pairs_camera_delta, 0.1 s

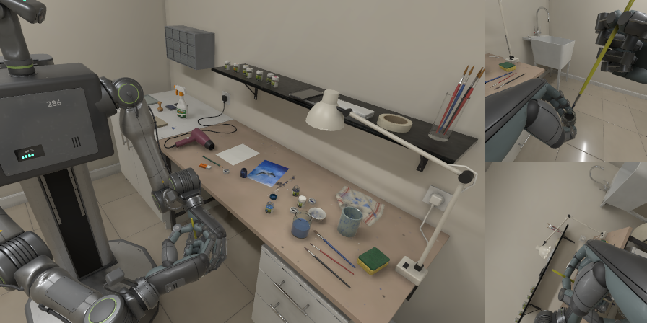R -112 148 654, 7 -67 74, 99 10 0, 0, tips 21 45 127, 23 62 129, 8 53 74, -12 50 67, -26 49 61. L -113 290 767, -20 97 -13, -97 -18 16, 25, tips 18 -32 148, 28 -73 149, 7 -75 149, -12 -51 67, -26 -50 61. Camera 795, 6 -85 -53

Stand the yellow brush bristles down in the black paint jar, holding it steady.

R: position x=+0 y=+0 z=+0 rotation rx=+0.0 ry=+0.1 rz=-0.1 grip=+1 thumb thumb_x=+1 thumb_y=+6 thumb_z=-3 index index_x=+2 index_y=-6 index_z=-3 middle middle_x=+0 middle_y=-1 middle_z=+1 ring ring_x=+0 ring_y=+0 ring_z=+0 little little_x=+1 little_y=-1 little_z=+1 | L: position x=+0 y=-1 z=-1 grip=-14 thumb thumb_x=+1 thumb_y=-13 thumb_z=-3 index index_x=-1 index_y=+7 index_z=-2 middle middle_x=+0 middle_y=+6 middle_z=-2 ring ring_x=+0 ring_y=+0 ring_z=+0 little little_x=+0 little_y=+0 little_z=+0
